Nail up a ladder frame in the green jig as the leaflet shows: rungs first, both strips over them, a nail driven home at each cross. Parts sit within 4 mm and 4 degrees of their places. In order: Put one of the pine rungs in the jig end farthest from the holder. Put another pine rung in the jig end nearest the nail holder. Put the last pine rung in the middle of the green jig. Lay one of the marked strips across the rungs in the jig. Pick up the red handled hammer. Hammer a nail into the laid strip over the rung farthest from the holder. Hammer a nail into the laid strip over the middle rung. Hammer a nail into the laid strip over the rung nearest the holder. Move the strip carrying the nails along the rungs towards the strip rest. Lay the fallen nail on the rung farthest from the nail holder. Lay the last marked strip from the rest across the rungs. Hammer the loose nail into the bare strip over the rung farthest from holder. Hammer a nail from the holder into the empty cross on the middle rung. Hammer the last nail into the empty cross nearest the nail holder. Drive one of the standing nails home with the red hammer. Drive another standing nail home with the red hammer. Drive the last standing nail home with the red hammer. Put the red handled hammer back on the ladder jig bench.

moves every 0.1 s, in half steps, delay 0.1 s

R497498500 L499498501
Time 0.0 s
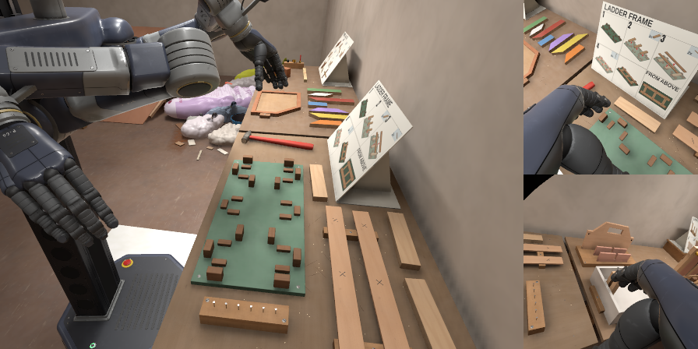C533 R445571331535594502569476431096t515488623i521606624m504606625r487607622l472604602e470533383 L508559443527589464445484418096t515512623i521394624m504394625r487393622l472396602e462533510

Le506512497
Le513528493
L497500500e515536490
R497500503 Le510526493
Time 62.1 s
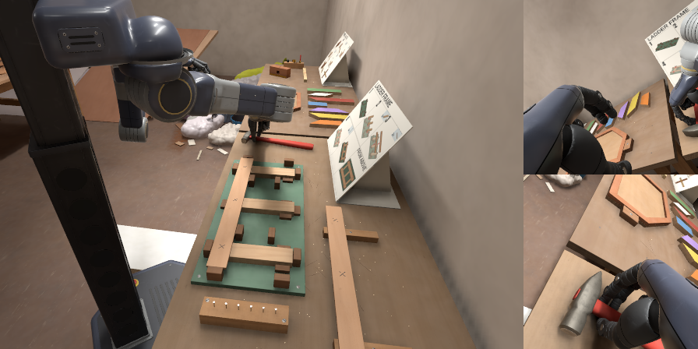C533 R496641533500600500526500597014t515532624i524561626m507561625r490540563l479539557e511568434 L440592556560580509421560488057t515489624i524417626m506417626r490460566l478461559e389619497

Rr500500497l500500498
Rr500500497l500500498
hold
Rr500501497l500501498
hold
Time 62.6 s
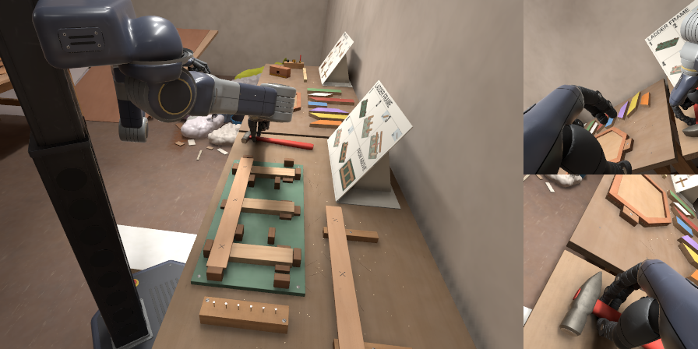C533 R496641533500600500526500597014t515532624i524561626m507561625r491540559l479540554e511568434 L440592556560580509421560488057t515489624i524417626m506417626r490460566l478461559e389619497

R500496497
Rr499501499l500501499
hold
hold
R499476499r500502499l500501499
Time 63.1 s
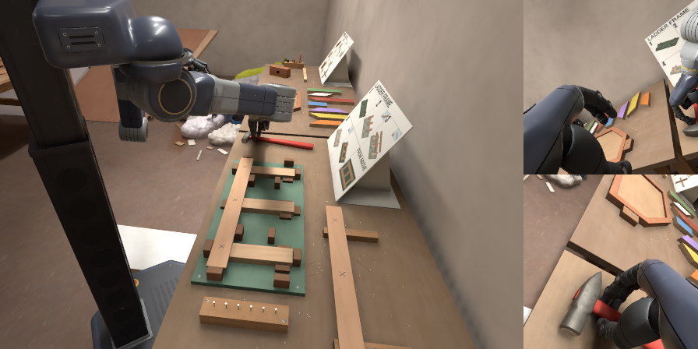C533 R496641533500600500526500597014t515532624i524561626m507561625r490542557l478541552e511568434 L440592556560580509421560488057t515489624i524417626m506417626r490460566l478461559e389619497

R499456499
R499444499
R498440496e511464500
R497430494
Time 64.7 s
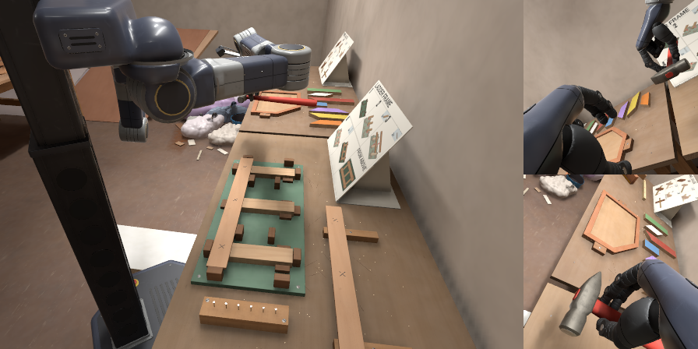C533 R493596529501600499526500597014t515532624i524561626m506561625r490543556l478542551e517545430 L440592556560580509421560488057t515489624i524417626m506417626r490460566l478461559e389619497

hold
R500498497
hold
hold
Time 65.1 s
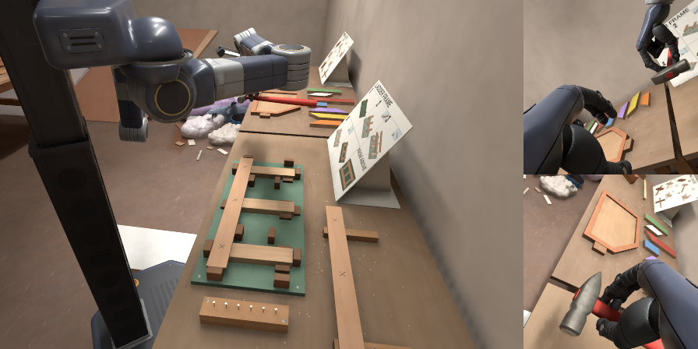C533 R493596529500600499526500597014t515532624i524561626m506561625r490543556l478542551e517545430 L440592556560580509421560488057t515489624i524417626m506417626r490460566l478461559e389619497

hold
B498500497
B493500488
B486501475
B479502462
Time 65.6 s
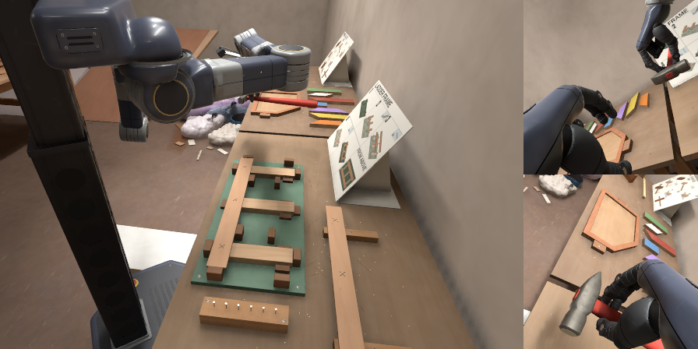C533 R494597527500600499527501596014t515532624i524561626m506561625r490543556l478542551e516545428 L441592556560580508421560489057t515489624i524417626m506417626r490460566l478461559e389619497

B472502451
B467503442
B463504435
B460504430
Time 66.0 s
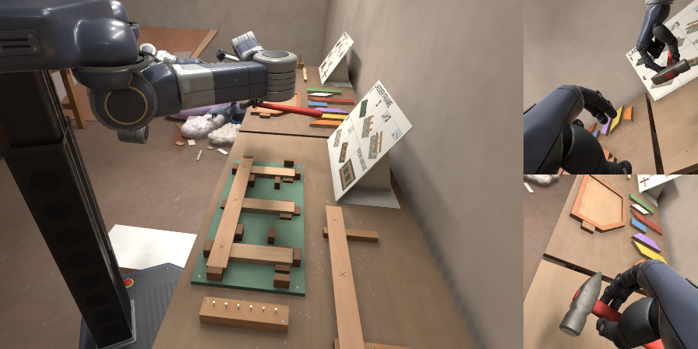C533 R497596509500600499541500591014t515532624i524561626m506561625r490543556l478542551e505545408 L449592545560580499420560501057t515489624i524417626m506417626r490460566l478461559e389619494

Rt501514496 B459504427
B459504427
R497496497 B460504429
B462504434
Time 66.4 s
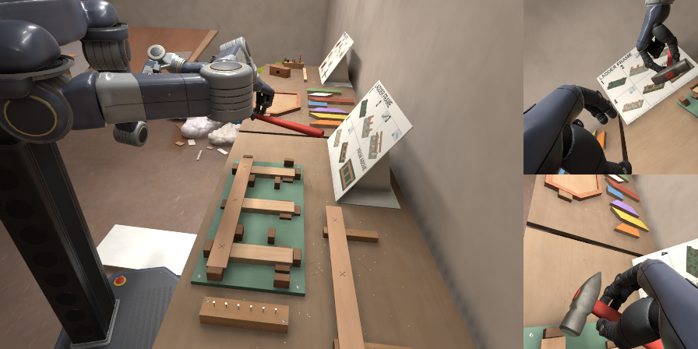C533 R497596481500600499560500580014t515532624i524560626m506561625r490543556l478542551e482545381 L458592527559580486422560519057t515489624i524417626m506417626r490460566l478461559e388619491

B467503441
B472502449
B478502460
B484501473
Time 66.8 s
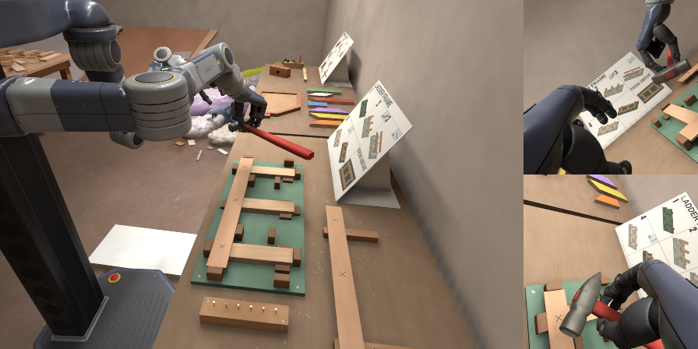C533 R492596458500600499574500567014t515532624i524560626m506561625r490543556l478542551e459545363 L462592510555580475427560533057t515489624i524417626m506417626r490460566l478461559e387619488

B492501486
hold
hold
hold
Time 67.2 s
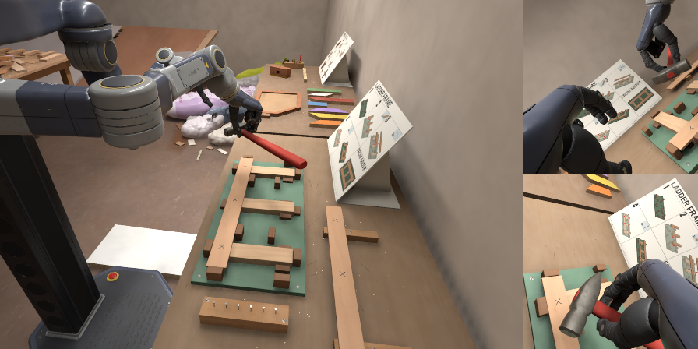C533 R490596452500600499577500563014t515532624i524560626m506561625r490543556l478542551e452545358 L463592506554580472429560537057t515489624i524417626m506417626r490460566l478461559e387619488

hold
hold
Lt500501500i500499500
Lt500505501i499493501m500497500r500500503l501501501
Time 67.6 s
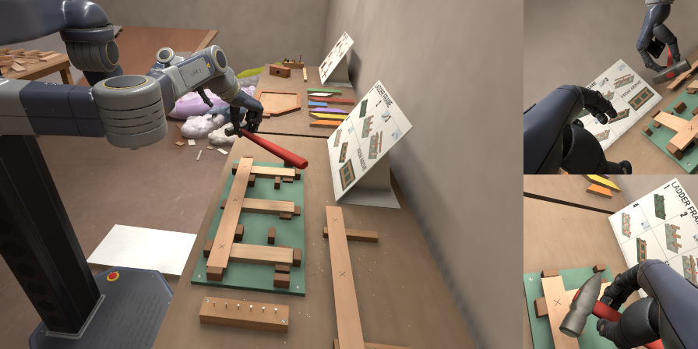C533 R490596452500600499577500563014t515532624i524560626m506561625r490543556l478542551e452545358 L463592506554580472429560536057t515489624i524417626m506417626r490460566l478461559e387619487

Lt500513501i498485501m499489501r499498527l502503513
Lt500519499i497484499m498482500r497472551l499491538
Lt500517497i498487497m498482499r497444549l493459546
Lt500510498i499492498m499488499r499445526l491438527
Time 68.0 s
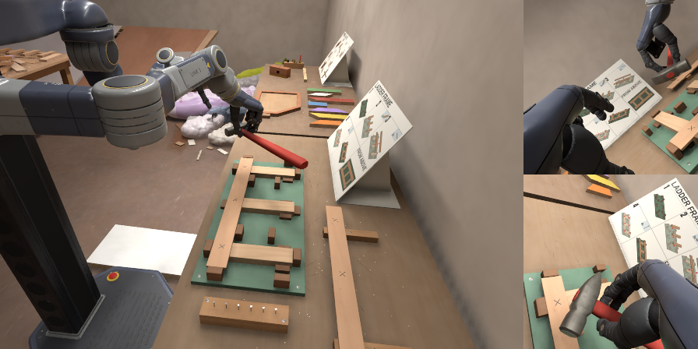C533 R490596452500600499577500563014t515532624i524560626m506561625r490543556l478542551e452545358 L463592506554580472429560536084t515503625i522402626m505406626r489456597l480463578e387619487

Lr500463504l495448503
Lr500482498
Lr500491498l501491496
R494496492501496499500t503515496i499492498 Lt500492502i500508502m500508500r500507499l501507503
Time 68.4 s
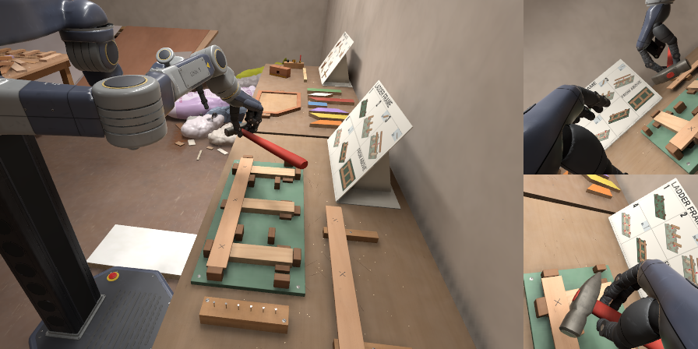C533 R490596452500600499577500563014t515532624i524560626m506561625r490543556l478542551e452545358 L463592506554580472429560536096t515513623i521394624m504394625r487397623l472399604e387619487

R490498476501488496500 Lt500488502i500512501m500512500r500511500
R484498459500480492500 Lt500485501i500513501m500511500r500511500l500509504
R478498448501472487500 Lt500496500i500501500m500499500r500503500l499498499
R475498443501468487500e487508421 Lt500496500i500500501m500501500r500504500l499499500
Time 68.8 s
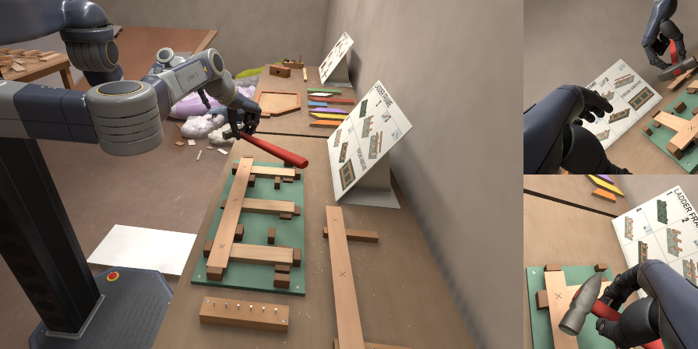C533 R488597448504600500572498570014t516532625i524561626m506561625r490543556l478542551e452546352 L463592506554580472429560536080t515500625i521407626m505405625r487405622l473409608e387619487

R476498441501468487500e483506425 Lt500498500i500502500m499504500
R475500443501468487500e477510423 Li500501499m500504500r500504500
R475500443501468487500e473516427 Li500500499m500505500r500502500
R476500441501468487500e469514429 L499498499t500499500i500502500
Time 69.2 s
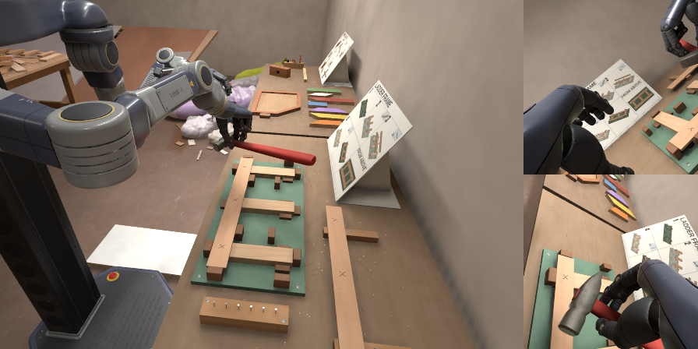C533 R484597436514599503552490585014t516532625i524561626m506561625r490543556l478542551e448548334 L463592506554580472429560536074t515497625i521408626m504407626r487409622l472408608e387619488

R475500440501468487500e463516429 Lt500499500i500501500m500500499
R475500440500468489500e462516436 Lt500494500i500503500m500501500
R476498441500466489500t501515495e458522437 Lt500501500i500499500
R476500441501466487500e455524443 L503496486501504499500t500497500i500502500m500503500
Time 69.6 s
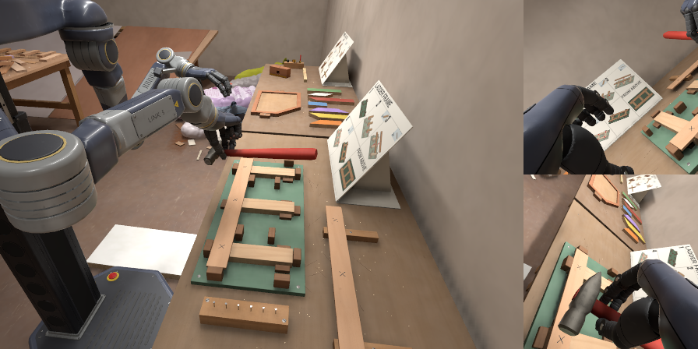C533 R479598423523597508528486595014t516531625i524561626m506561625r490543556l478542551e439552319 L463592506554580472429560536070t515495625i521409626m504409625r487410622l472408608e387619487

R476500441501468487500 L516492463504512498500t500502500m500501500
R476502441500468489500 L528490439507522496500
R479500444500470489500 L538488420508528494500m500499500
R481500454501474490500 L543486411508532494500
